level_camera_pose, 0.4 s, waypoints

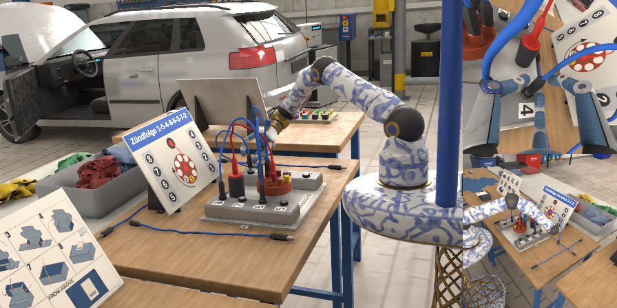R 15 563 1737, -64 48 -60, -69 0 73, 34, tips 0 -27 147, 21 12 146, -21 12 147. Base. Camera 1496, -3 30 95, 100 9 0
R504641684436548440431500573034t500500500i500500500m500500500 B500500500

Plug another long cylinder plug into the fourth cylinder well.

R503641683436548440431500573018t500509500i493497500m508495500
